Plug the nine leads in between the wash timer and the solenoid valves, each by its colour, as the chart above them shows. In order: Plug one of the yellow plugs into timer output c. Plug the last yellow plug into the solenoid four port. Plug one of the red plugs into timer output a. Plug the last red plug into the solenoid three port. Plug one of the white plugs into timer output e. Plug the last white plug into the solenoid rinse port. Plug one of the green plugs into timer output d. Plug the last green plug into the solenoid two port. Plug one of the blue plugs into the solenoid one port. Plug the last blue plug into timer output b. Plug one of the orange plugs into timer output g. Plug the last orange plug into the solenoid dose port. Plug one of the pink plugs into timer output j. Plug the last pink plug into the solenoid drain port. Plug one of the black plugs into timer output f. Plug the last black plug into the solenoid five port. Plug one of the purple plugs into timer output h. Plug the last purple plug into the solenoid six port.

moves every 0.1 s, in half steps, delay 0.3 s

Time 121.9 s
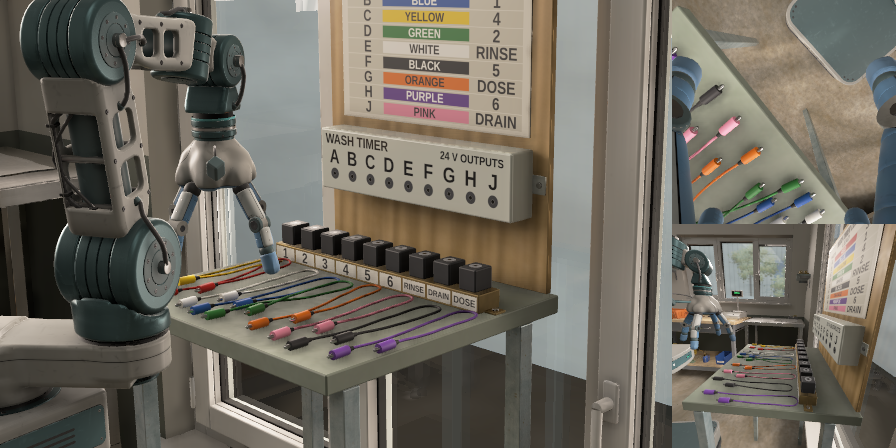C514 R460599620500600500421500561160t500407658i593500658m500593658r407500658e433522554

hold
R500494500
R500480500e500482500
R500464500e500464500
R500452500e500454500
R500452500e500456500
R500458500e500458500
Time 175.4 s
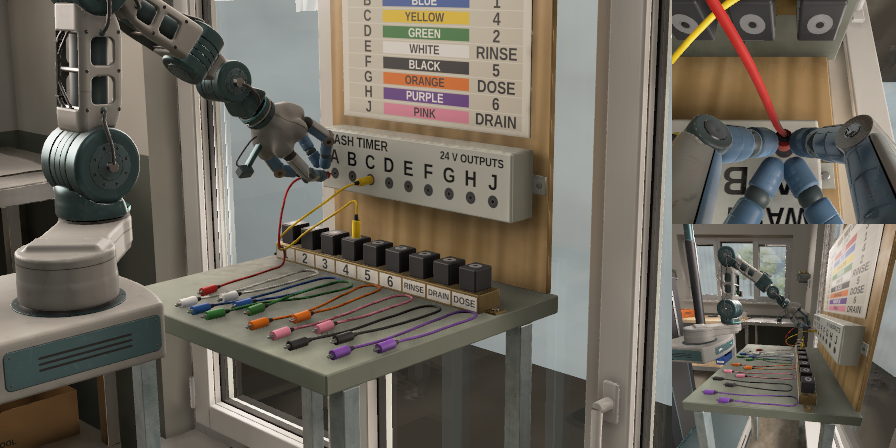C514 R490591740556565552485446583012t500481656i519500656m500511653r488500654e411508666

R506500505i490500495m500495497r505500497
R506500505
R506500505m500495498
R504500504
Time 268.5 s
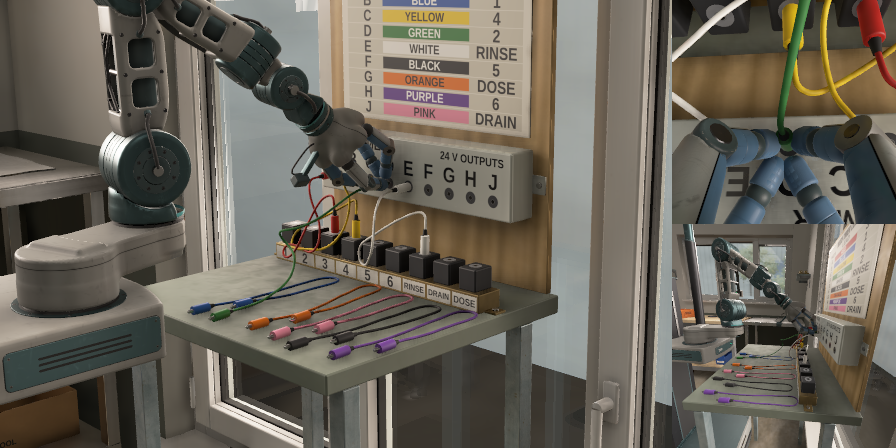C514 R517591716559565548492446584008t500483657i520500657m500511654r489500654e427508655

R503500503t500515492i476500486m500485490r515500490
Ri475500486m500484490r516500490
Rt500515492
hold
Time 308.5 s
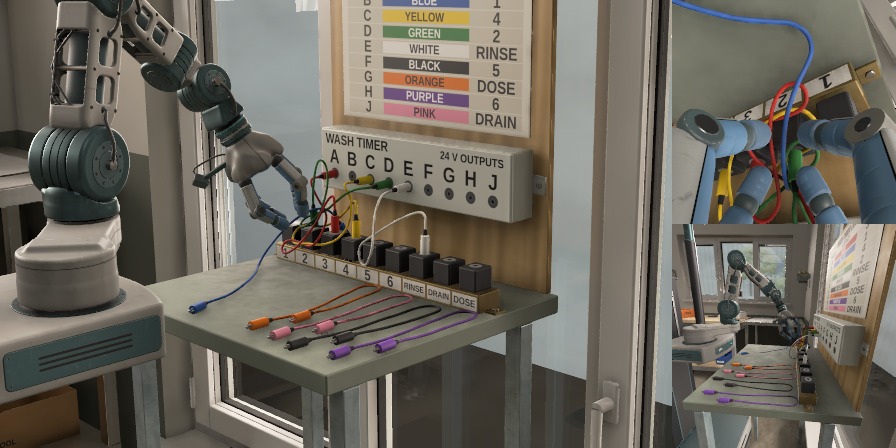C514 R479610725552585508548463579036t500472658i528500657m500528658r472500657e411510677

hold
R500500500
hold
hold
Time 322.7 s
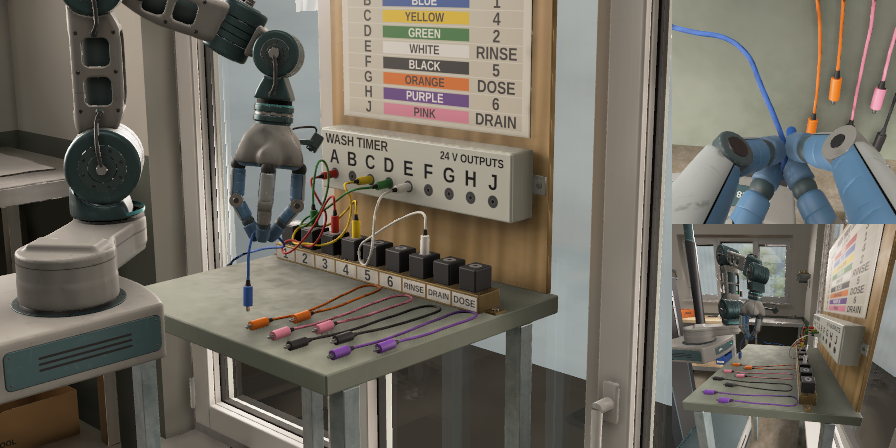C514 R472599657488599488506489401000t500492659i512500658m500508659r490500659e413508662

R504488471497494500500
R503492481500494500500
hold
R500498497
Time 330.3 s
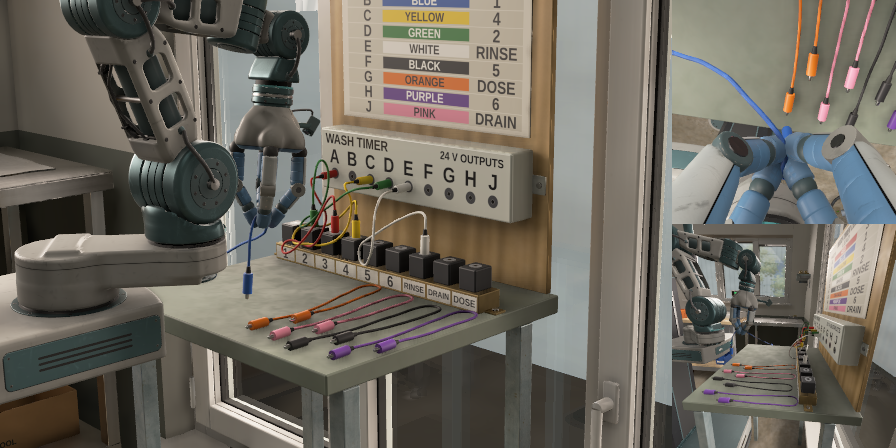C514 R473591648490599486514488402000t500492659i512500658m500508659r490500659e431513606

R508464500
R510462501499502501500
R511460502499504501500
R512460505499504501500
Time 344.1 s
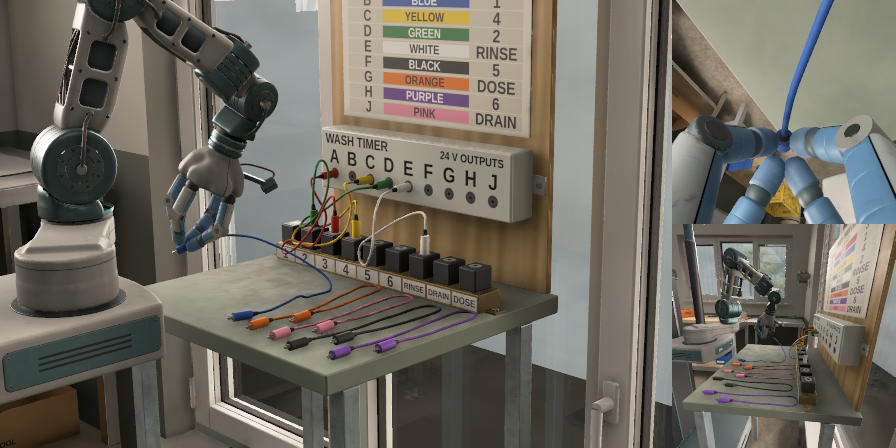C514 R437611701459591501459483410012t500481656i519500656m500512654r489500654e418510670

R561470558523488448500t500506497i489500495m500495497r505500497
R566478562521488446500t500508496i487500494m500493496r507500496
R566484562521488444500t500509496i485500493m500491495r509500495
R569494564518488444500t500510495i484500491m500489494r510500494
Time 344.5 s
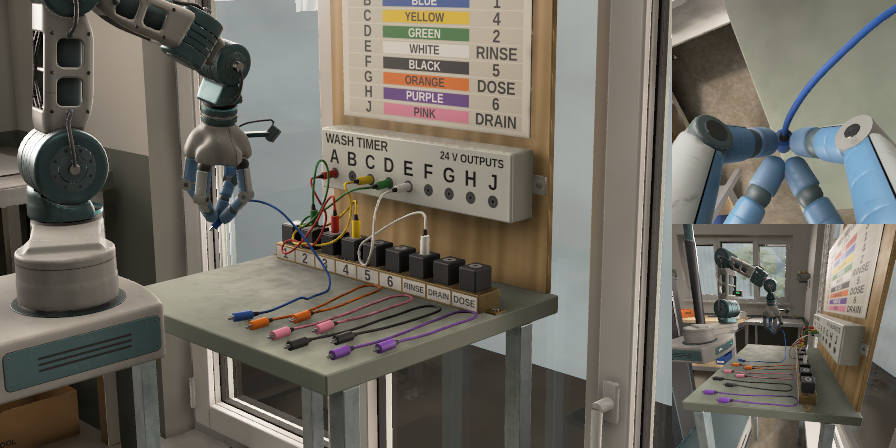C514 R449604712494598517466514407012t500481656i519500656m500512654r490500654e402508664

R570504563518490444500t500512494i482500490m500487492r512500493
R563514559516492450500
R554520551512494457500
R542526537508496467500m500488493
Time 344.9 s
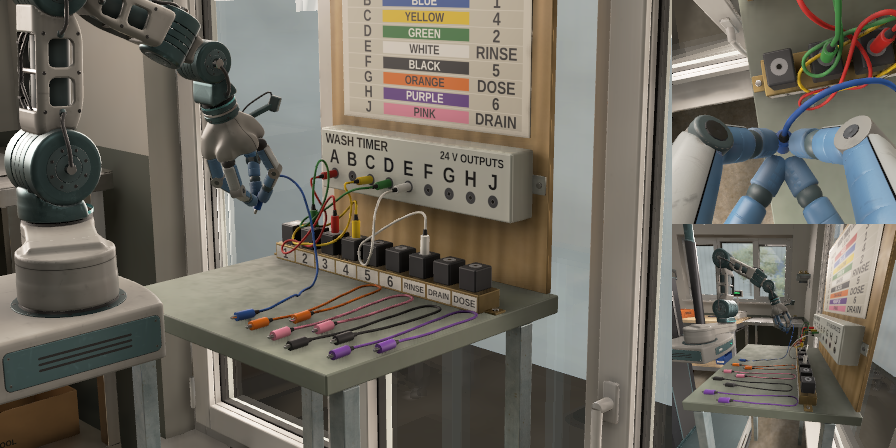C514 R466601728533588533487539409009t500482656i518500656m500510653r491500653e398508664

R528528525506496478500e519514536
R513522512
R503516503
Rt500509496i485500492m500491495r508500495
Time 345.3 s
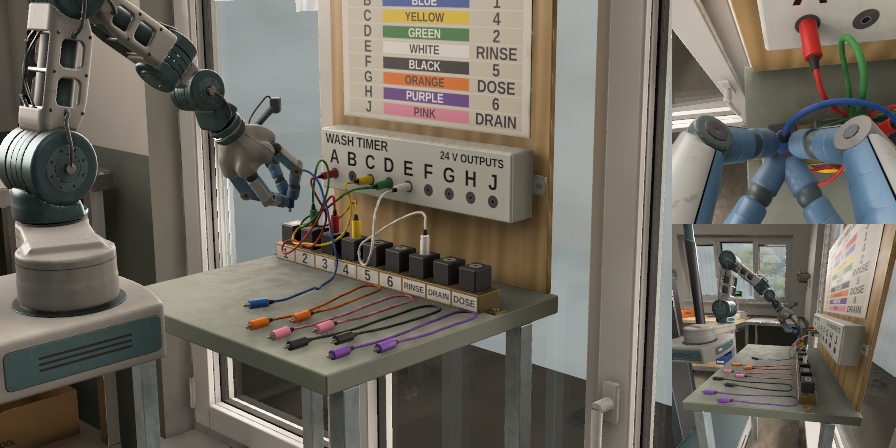C514 R475604736551576540500546411009t500482656i518500656m500510653r491500653e401509670

Rt500504498i492500496m500498499r502500499
Rt500503499i494500497m500500499r499500500
Rm500499499
Rr501500499
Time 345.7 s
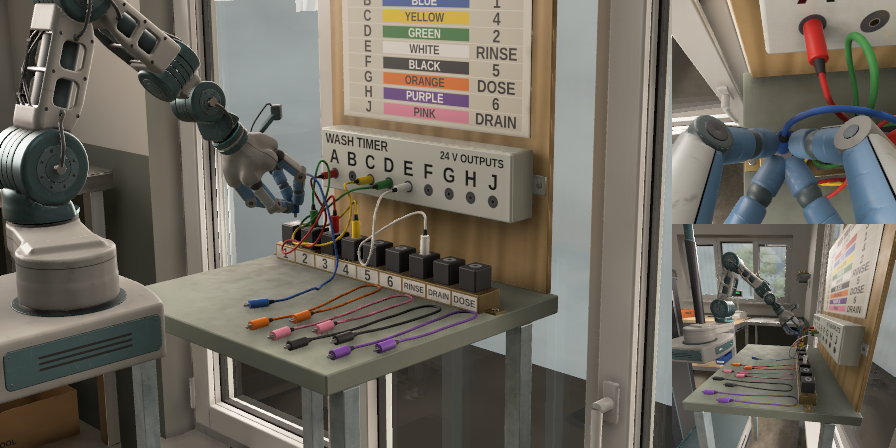C514 R477607737552575541502547412010t500482656i518500656m500510653r491500653e403510673

R500504500t500505498i492500497m500497499r503500499
R500506500i492500496m500496498
R500510500
R501510499
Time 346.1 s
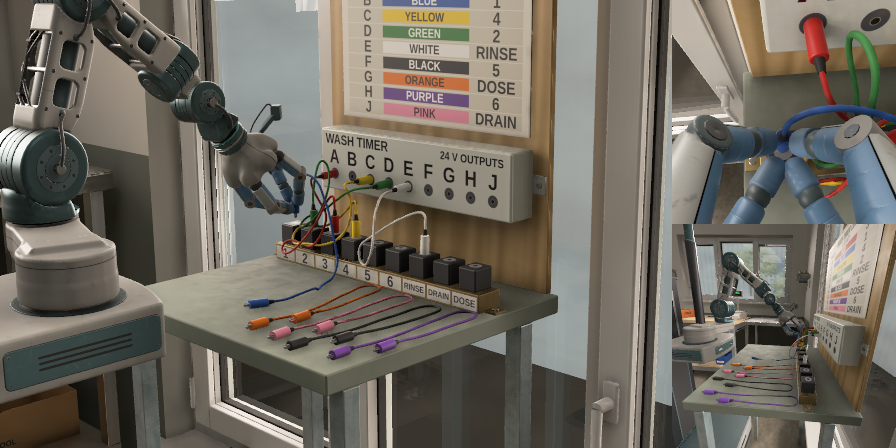C514 R476607737552575541502547412012t500480656i518500656m500512654r489500653e403510673

R501508499
R500506500
R500504500
R500504500
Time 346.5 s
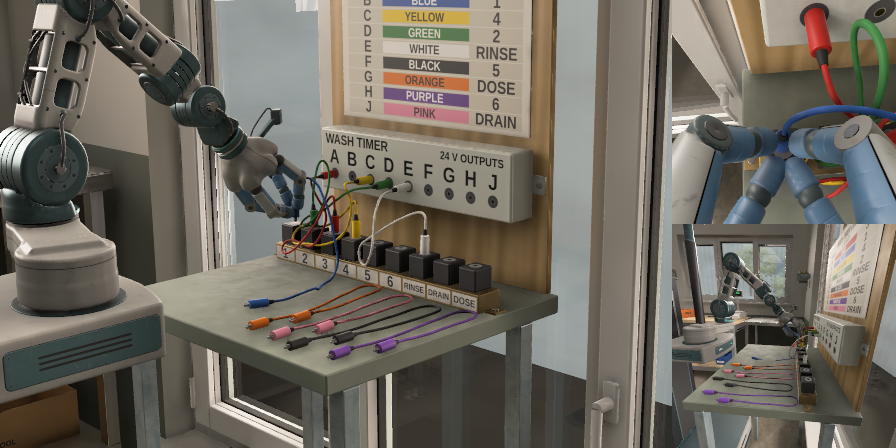C514 R476609737552575541502547412012t500481656i518500656m500512654r490500654e404511674

R500506500
R500506500
R500506500500500500500t500507497i490500495m500494497r505500497
Rt500509495i487500493m500492495r508500495
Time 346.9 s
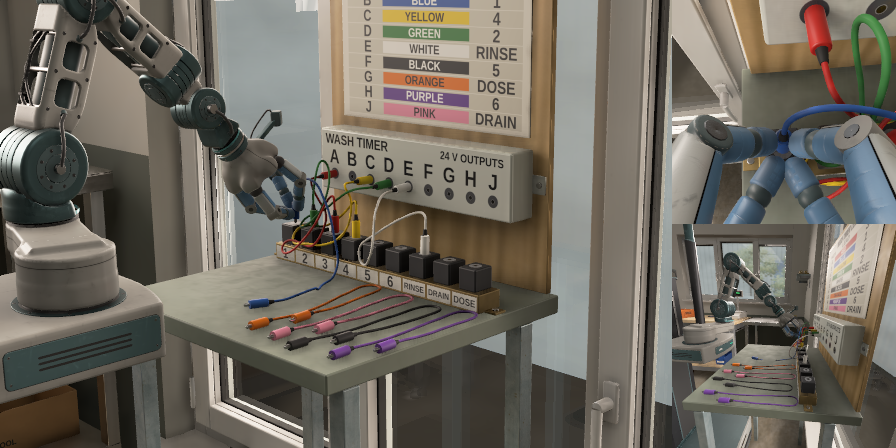C514 R477609737552575541502547412012t500481656i518500656m500512654r490500654e404511674

Rt500511495i485500492m500489494r510500494
Rt500512494i483500491m500487493r512500493
Rt500513493i480500489m500486491r514500491
Rt500514493i479500488m500485490r514500491
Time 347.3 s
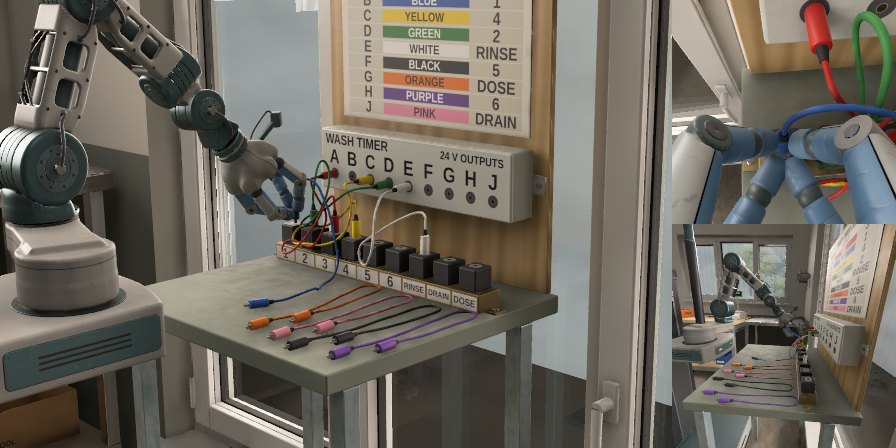C514 R477610737553574541502548412011t500481656i518500655m500511653r491500653e405511674

Rr514500491
R500506500m500485491
R500508500
R500512500
R499514499
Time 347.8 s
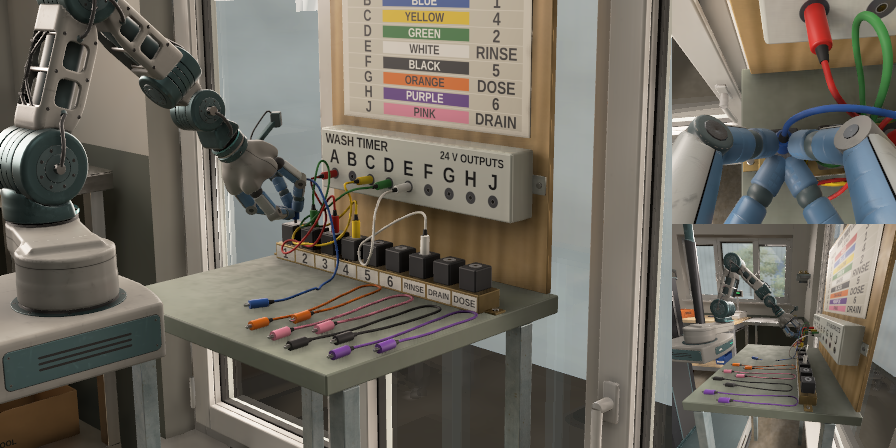C514 R477610737553574541502548412009t500482655i517500655m500510653r492500652e405511674

R499516499
R499518499
R500520500
R499520499
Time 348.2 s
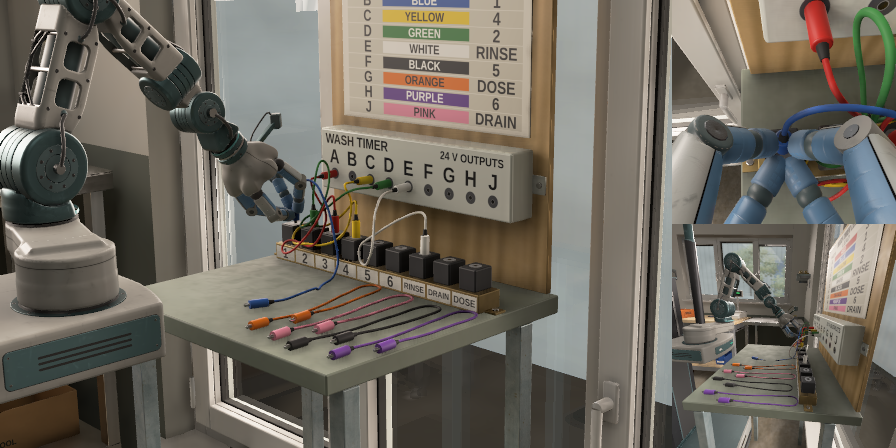C514 R477610737553574542502548412009t500482655i517500655m500510653r492500652e405511675

hold
R499518499
hold
hold
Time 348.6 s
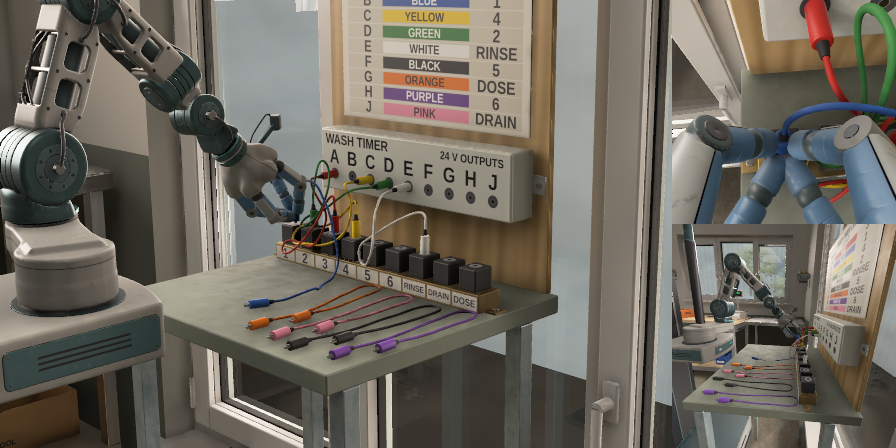C514 R477611737554573542503548413009t500482655i517500655m500510653r492500652e405512675

R500510500499500501500t500512494i483500490m500488492r511500492
R500504500500500500500t500504498i493500497m500499499r500500499
R500502500t500495501i505500501m500512503r487500504
R501500501t500492502i510500503m500516504r483500505
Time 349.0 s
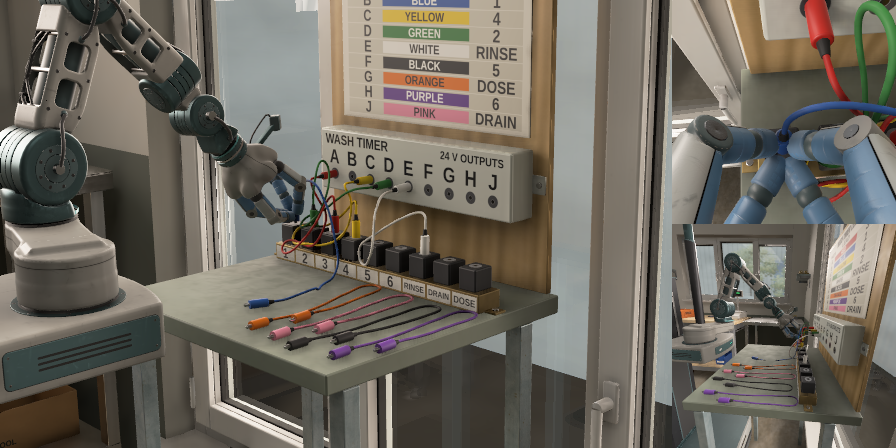C514 R477611737554573542503549413009t500482655i516500655m500510653r492500652e405512675

R503490503t500492502i510500503
R503480505499502501500i509500502
R505480507t500499501i503500501m500505502r495500502
R506484508499500501500t500501500i499500500m500502501r498500501
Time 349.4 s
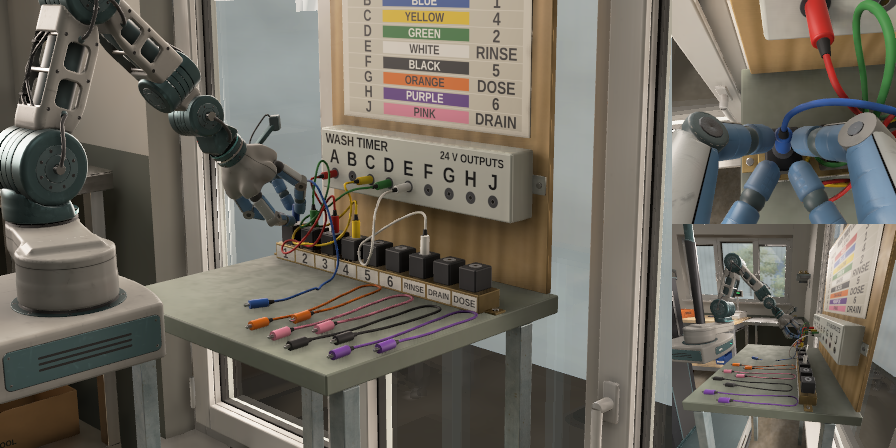C514 R477611737554573542503549413026t500476657i523500656m500520655r480500656e405512675

Rr499500500
hold
hold
Rt500507500i494500500m500494500r506500500
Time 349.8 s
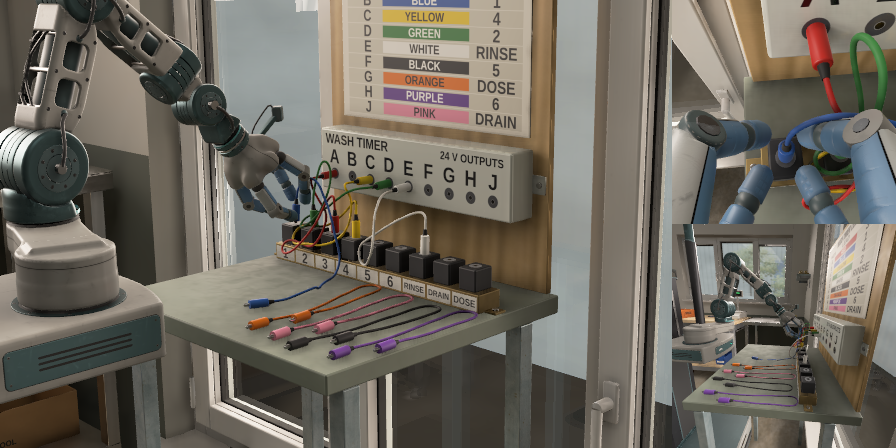C514 R478607738553574541502548412035t500473658i527500658m500527657r474500658e404511674

Rt500505499i496500499m500495499r505500499
Rt500513494i481500491m500480491r520500491
Rt500505500i495500500m500495500r505500500
Rt500501502
Rt500494502i508500503m500503504r497500504
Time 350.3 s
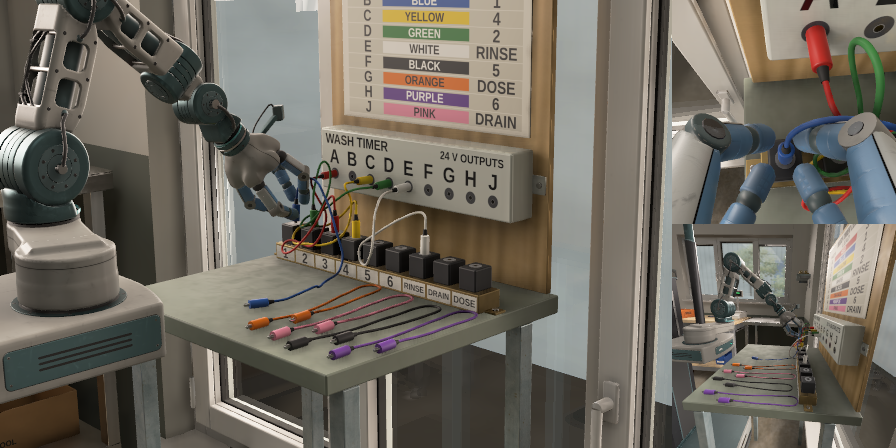C514 R478607738553574541502548412026t500478658i522500657m500523657r477500657e404511674

Rm500499502r501500502
Rt500513494i483500491m500484491r516500491
Rt500504500i496500500m500498500r502500500
Rt500501502i499500502m500503502
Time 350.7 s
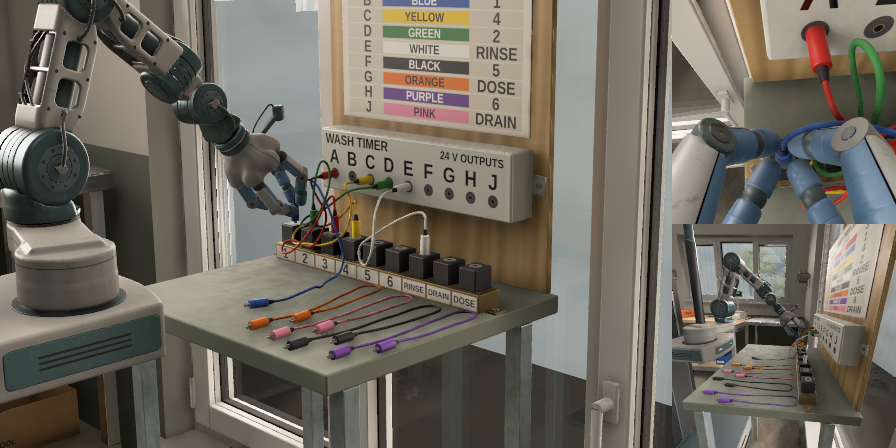C514 R478607738553574541502548412018t500480657i519500657m500517657r483500657e404511674

Rt500506496i488500494m500488494r512500494
Rt500520487i470500480m500469479r530500479
Rt500520488i471500480m500470479r530500479
Rt500514493i477500486m500477486r522500486
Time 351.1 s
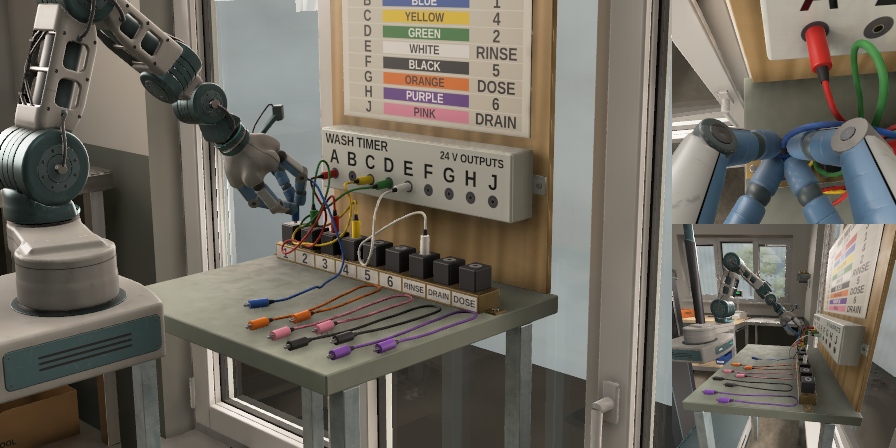C514 R478607738553574541502548412011t500483657i516500657m500513656r487500656e404511674

Rt500514492i477500485m500477485r523500485
R501506501t500515491i476500484m500475483r524500484
R501514501t500517490i474500482m500473481r526500482
R501522501t500518489i472500481m500472480r528500480
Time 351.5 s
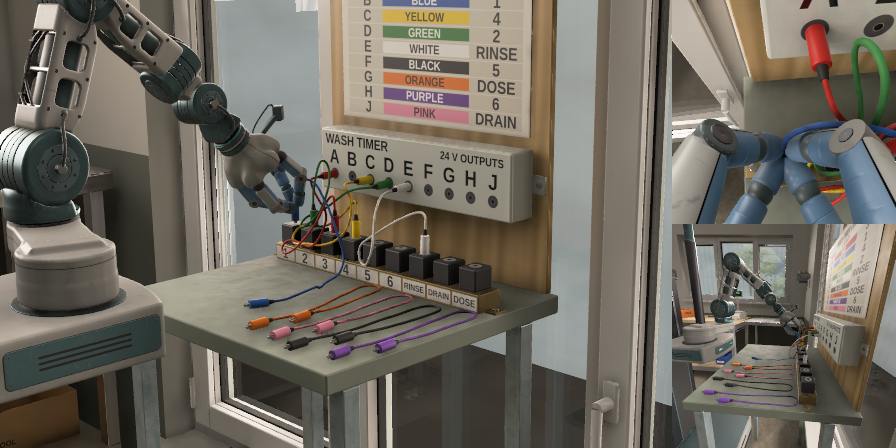C514 R478607738553574541502548412004t500486655i514500655m500509655r491500655e404511674

R501530501
R500536500t500517490i473500482m500473481r527500481
R501534501
R501532501
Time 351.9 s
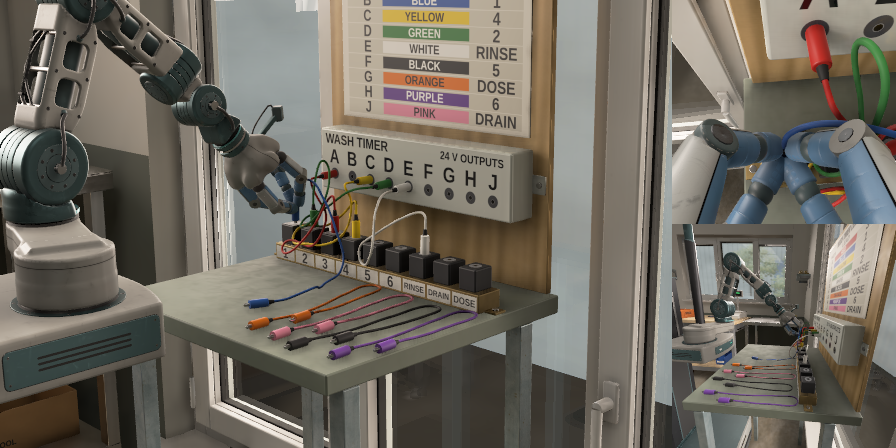C514 R478607738554573542502548413004t500486655i514500655m500509655r491500655e405511675

R501530501t500517490i472500481m500472480r527500480
R501518501
R501506501
R503504503
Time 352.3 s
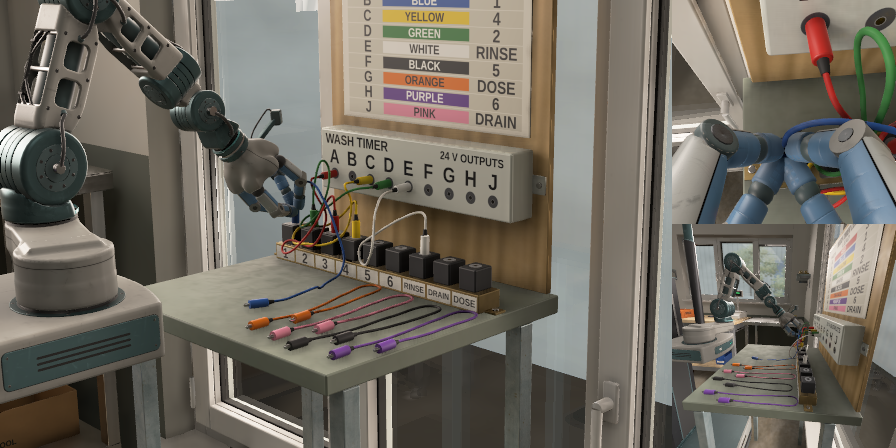C514 R478609738555572543503549413003t500487655i514500655m500509655r492500655e405511675

R503504503
hold
hold
R501500501
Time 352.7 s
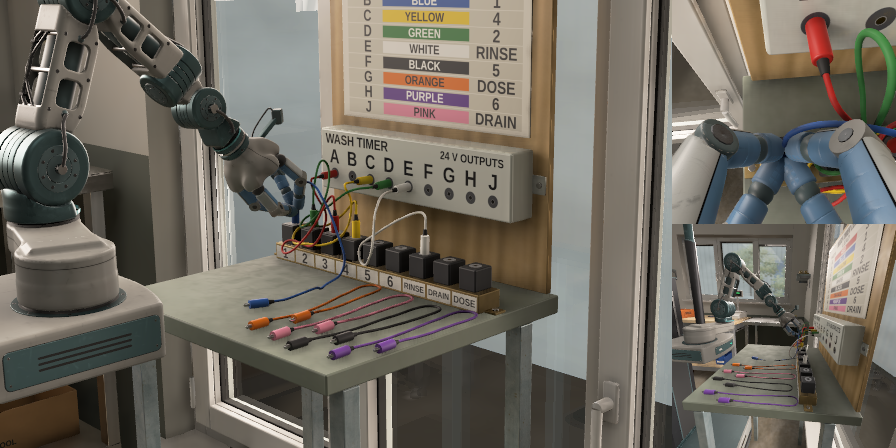C514 R478608738554574542502548412003t500487655i514500655m500509655r492500655e405511675

hold
hold
hold
R501502501t500516491i474500482m500474481r526500482
Rt500507496i485500491m500486491r513500491
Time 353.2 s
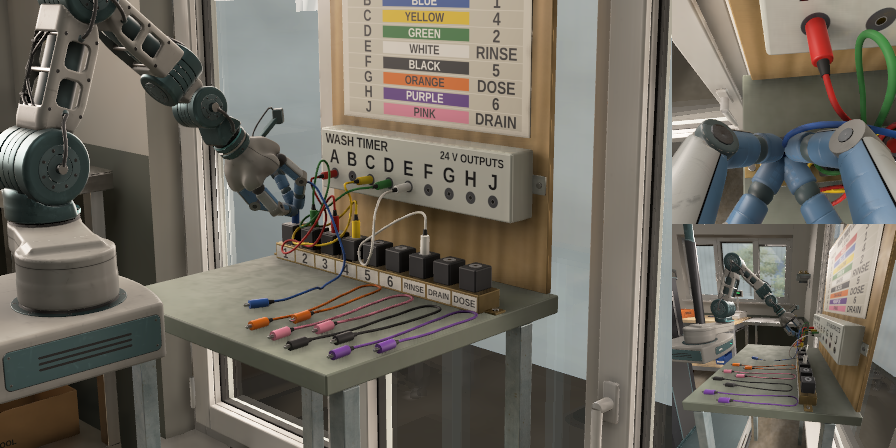C514 R478608738553574541502548412003t500487655i514500655m500509655r492500655e405511675

R501504501t500496501i501500499m500504499r495500500
Rt500490503i509500502m500513502r486500503
Rt500490503i509500502m500513503
Rt500492502i509500502
Rt500498501m500504501
Rt500501500i503500501
R499498499
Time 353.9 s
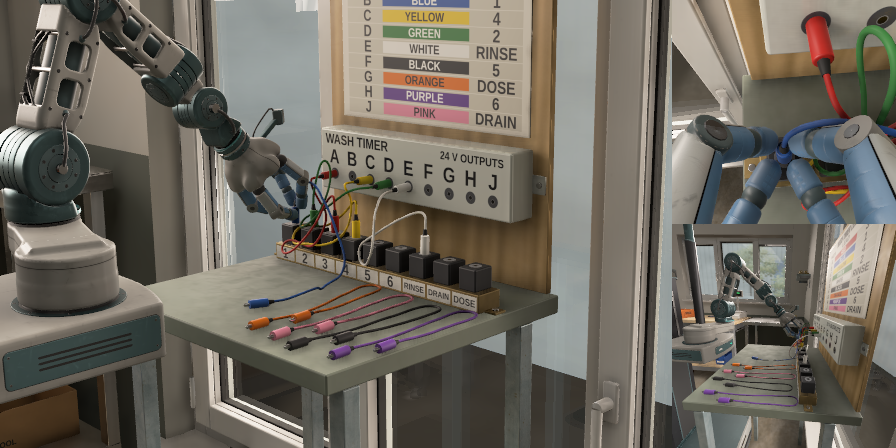C514 R478609738553574541502548412021t500478657i520500657m500519656r481500657e405511675

R497496497
R493492493
R488482489
R482472478497500503500i499500500
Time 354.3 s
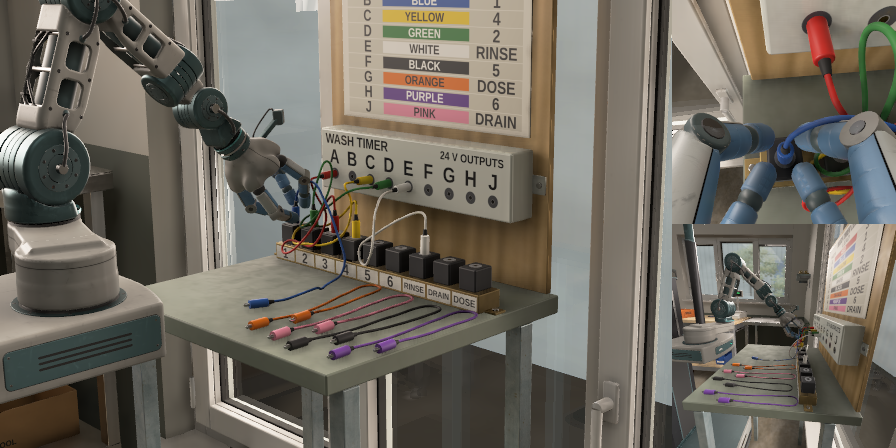C514 R478609738553574541502548412027t500477658i525500658m500523657r478500658e405511675

R475464456494502513500i498500500
R475466432489504528500
R479472406483508546500
R485484387476510559500
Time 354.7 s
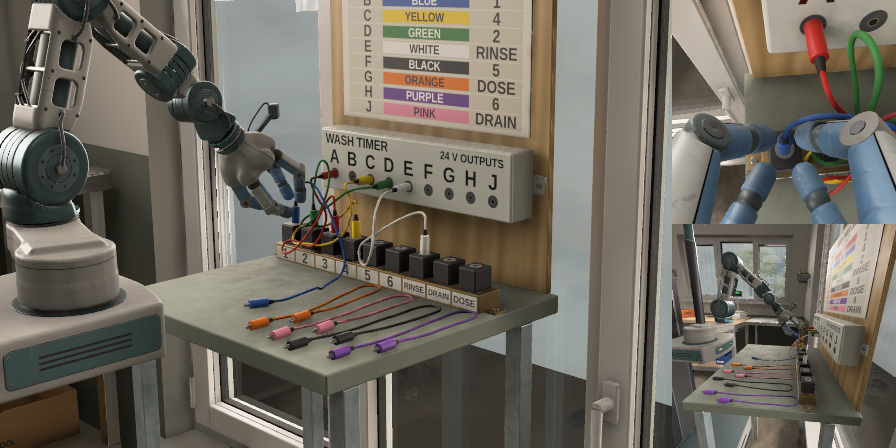C514 R475605736553574541501547412027t500477658i525500658m500523657r478500658e401510671

R491496376471510568500
R493510370467512570500
R497522371465512568500
R498532374465512566500
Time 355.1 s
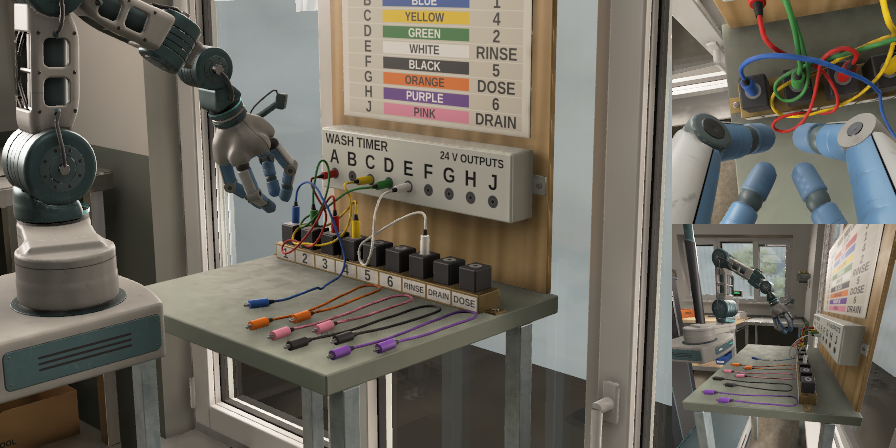C514 R470600717531591529485535408027t500477658i523500658m500523657r477500658e397508663

R499542378464514564500
R500552390462512563500
R501562406463512559500
R503562428467510551500
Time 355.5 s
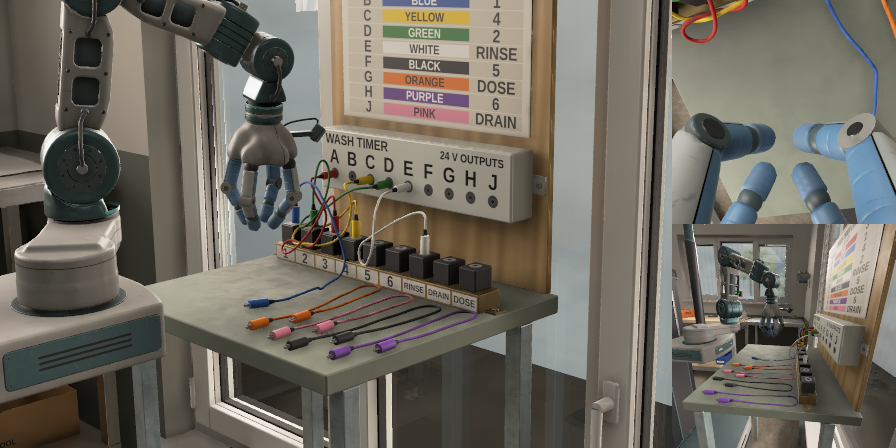C514 R467604690486599506468501405027t500477658i523500658m500523657r477500658e415508665

R503550452475506537500
R501532472483502522500
R499516489
hold
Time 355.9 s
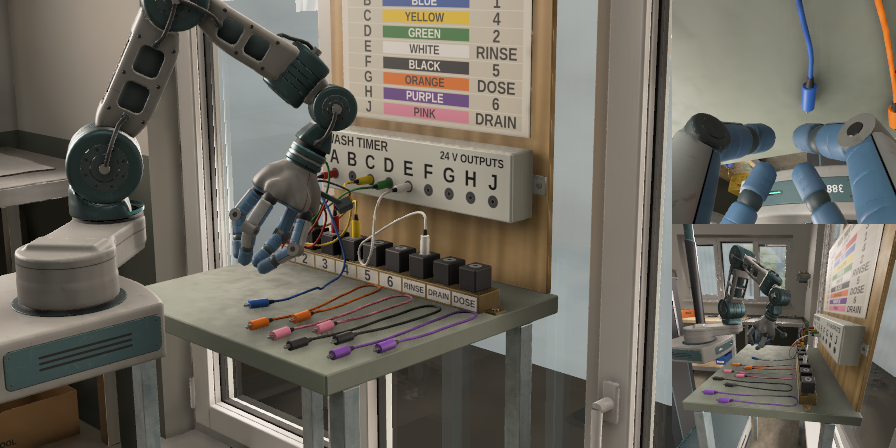C514 R467615670447584486467465413027t500477658i523500658m500523657r477500658e445516669

hold
hold
R501506501497498506500
R507516504494494513500
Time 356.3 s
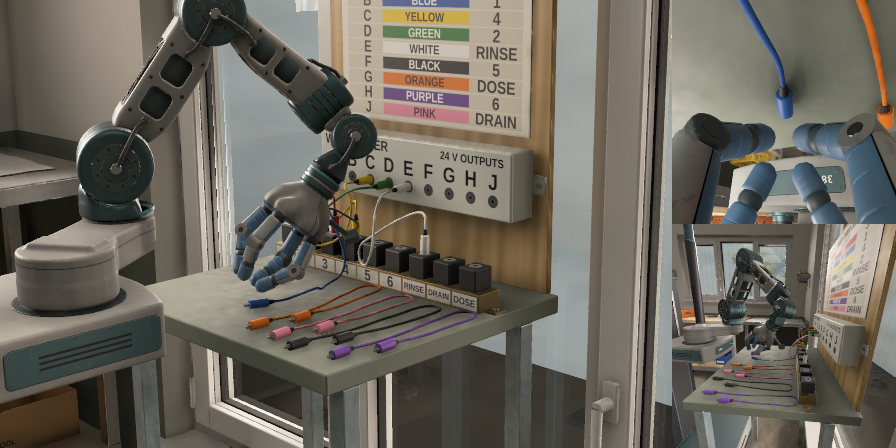C514 R467619666439577481470455416027t500477658i523500658m500523657r477500658e454520671

R514526505493492520500
R517532505493492523500
R511532502492496517500
R506526503496498510500
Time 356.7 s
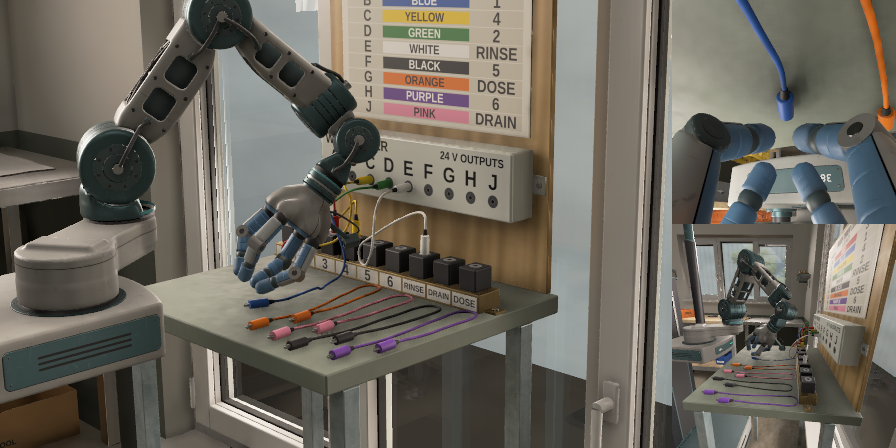C514 R467620666436574478473452416027t500477658i523500658m500523657r477500658e458522672

R501518501
R501512501
R501510499
Rt500497501i503500501
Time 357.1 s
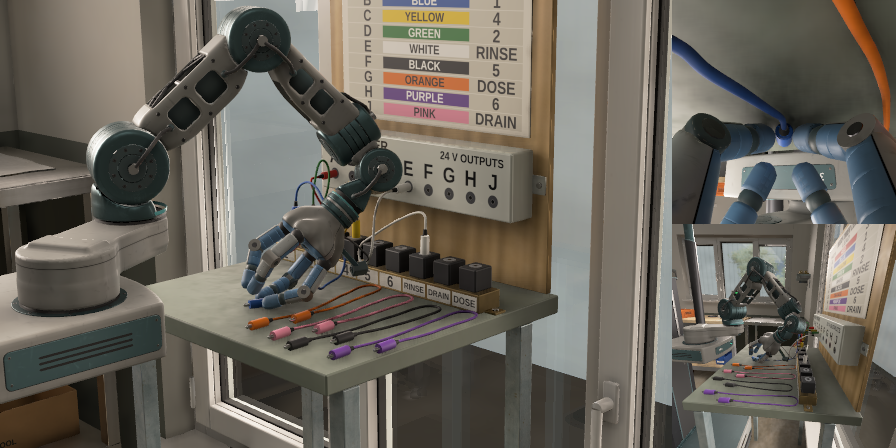C514 R469627667428564472484445418026t500478657i522500657m500523657r477500658e470531676

Rt500496501i504500501
hold
Rt500495502i505500502
Rt500497502i503500502m500495500r505500500
hold
Rt500497501i503500501m500495500r506500500
Rt500501500i499500499m500497498r504500498
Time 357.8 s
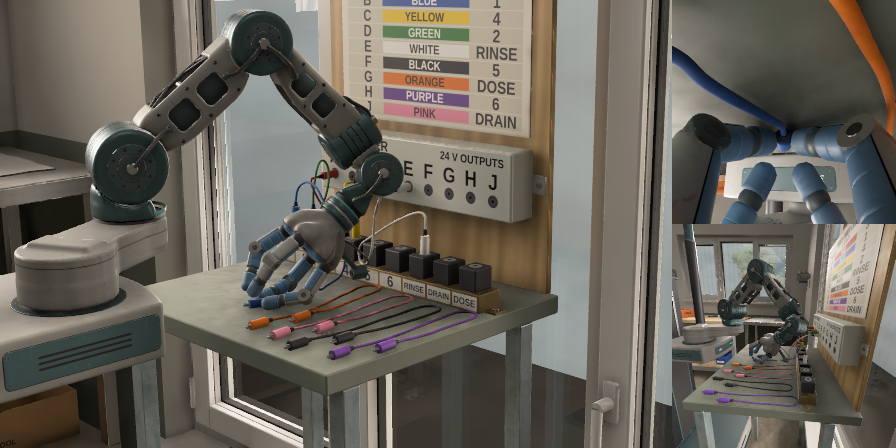C514 R469627667428564472484446418024t500480656i520500656m500523657r477500658e470532676

Rt500506498i490500496m500489494r511500494
Rt500511495i482500491m500482490r518500489
Rt500511494i481500490m500483490r517500489
Rr512500492
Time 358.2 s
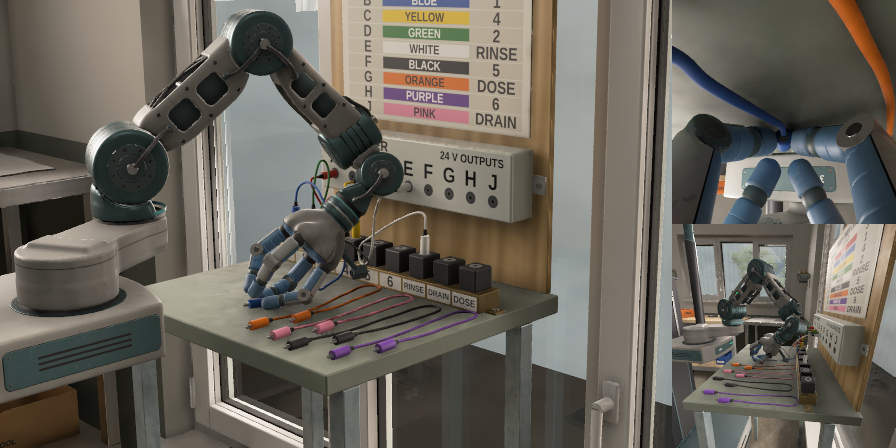C514 R469627667428564472484446418018t500480656i520500656m500518657r483500657e470532676

hold
hold
R500500500
R500496500
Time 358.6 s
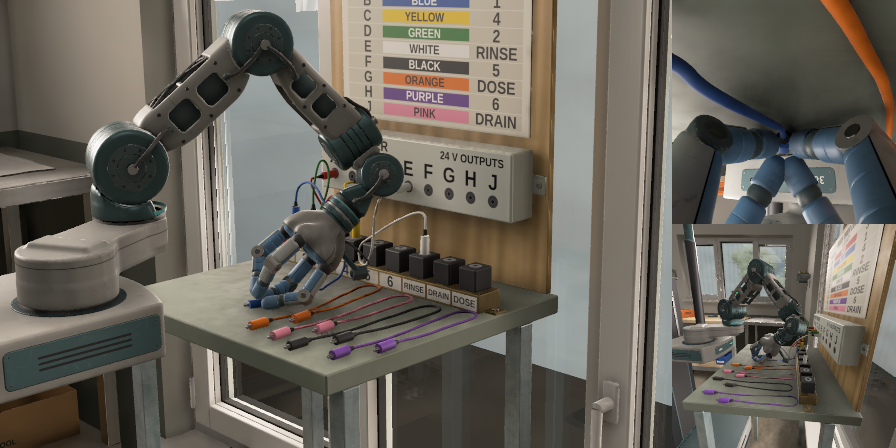C514 R469627667428564472484446418009t500482655i518500655m500510653r491500653e470532676

R501484499504498498500
R501472499510494498500t500506497i488500494m500495497r505500497
R501462501520486496500t500502499i494500498m500501500r499500500
R503456505531478496500
R506450508541470494500t500504499i492500497m500498499r502500499
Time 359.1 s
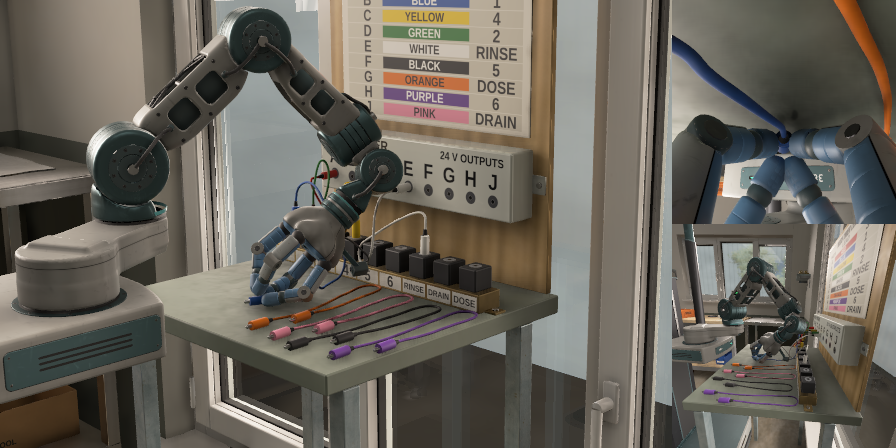C514 R470624667430566473485449416009t500482655i518500655m500510653r491500653e468529675

R508448512549462490500t500506498i490500495m500495498r505500498
R511452518552454487500t500508497i488500494m500493497r507500497
R513454525553450486500t500509495i486500492m500491495r509500495
R516456530552448484500t500510495i484500491m500489494r510500494
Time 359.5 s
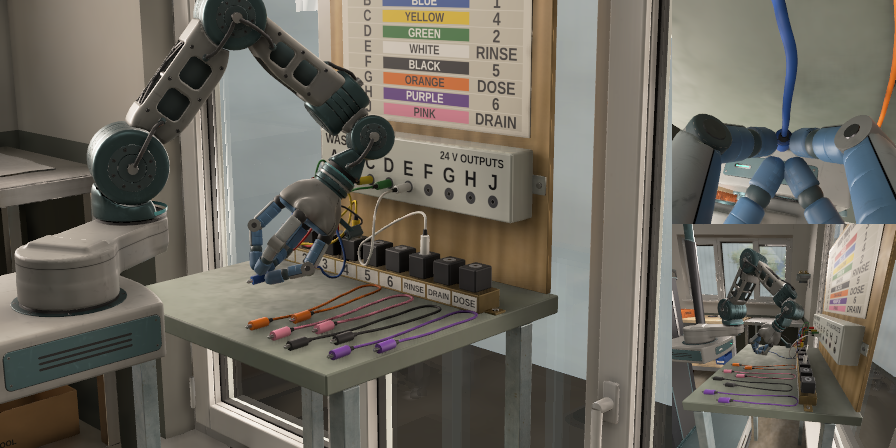C514 R471616669437574478499470405012t500480656i518500656m500512653r489500653e461522672

R519458533549446482500t500511494i482500490m500488492r512500492
R520460537547444480500m500488493r512500493
R522462541544442478500
R522464541541442475500
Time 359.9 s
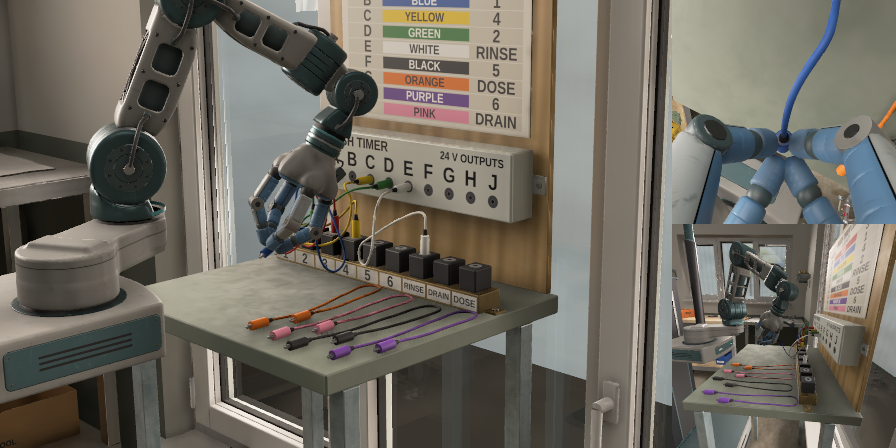C514 R474607674453587488533505406010t500482655i518500655m500510653r491500653e447513667

R524468543537440474500
R524472545534438471500
R524476545532438470500
R521478548528438469500e460498499
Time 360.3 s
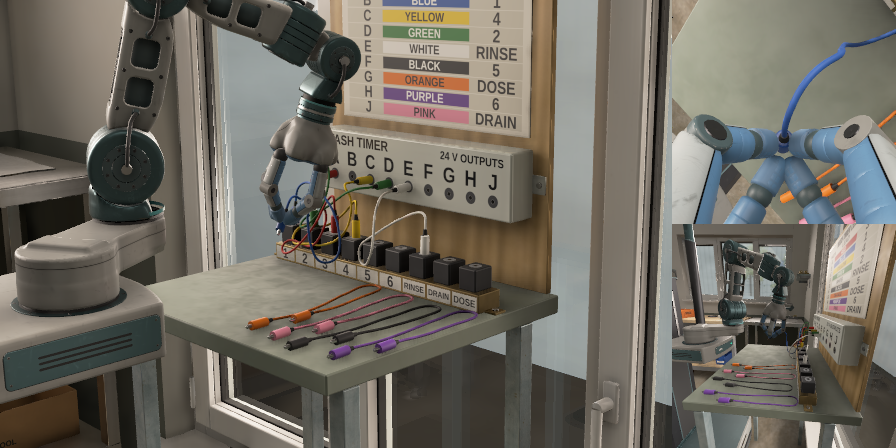C514 R479599683471596500572521433009t500482655i518500655m500510653r491500653e436509664

R522478550525438466500
R521478551522438463500
R521480548519438461500
R521484548515438457500
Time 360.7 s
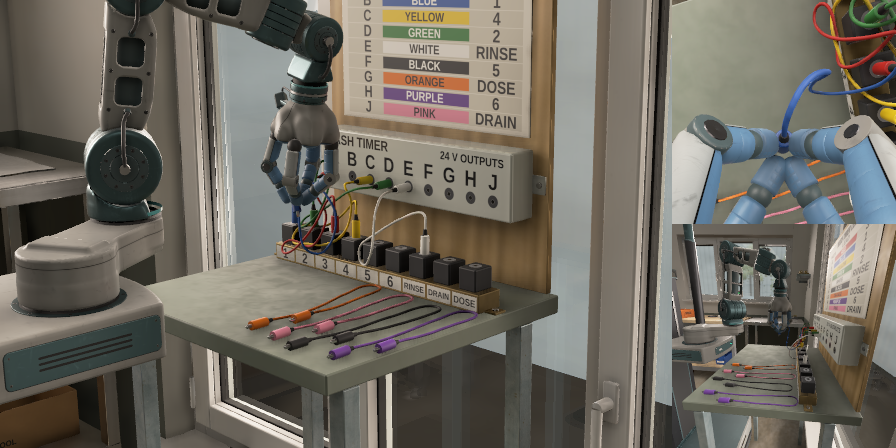C514 R485594694490599512597512477009t500482655i518500655m500510653r491500653e428508662

R517488550510438456500
R515492549508440456500
R515494549506440454500
R514494547502442450500
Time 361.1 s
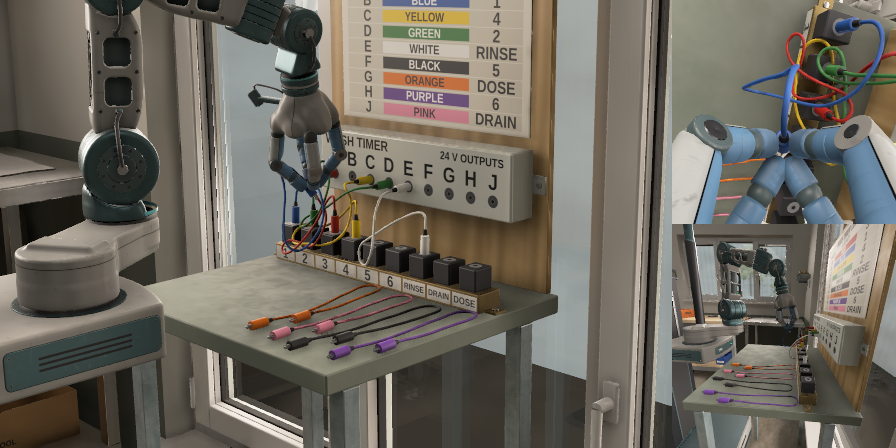C514 R489590705511596525596484522009t500482655i518500655m500510653r491500653e420508662

R511494545499444448500
R508498545497446446500
R506502541493448445500
R505506537489450444500
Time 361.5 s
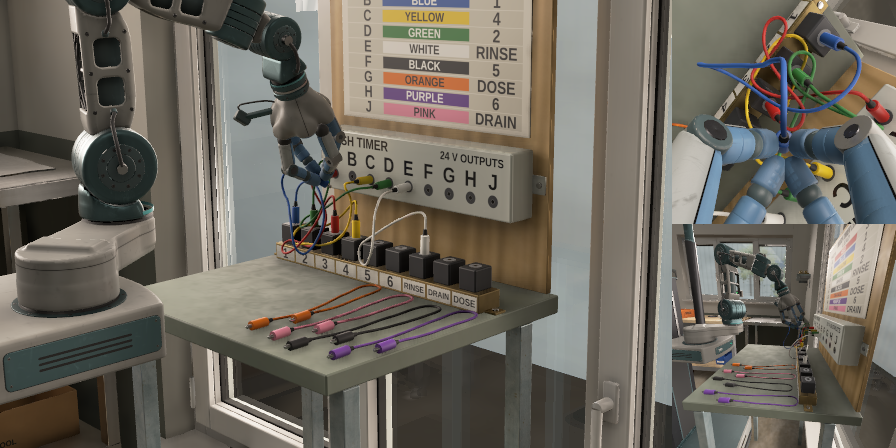C514 R493589715529588536567454558009t500482655i518500655m500510653r491500653e415508661

R500510535489452444500
R503512532489460450500
R507512528489470458500
R510510525491480471500
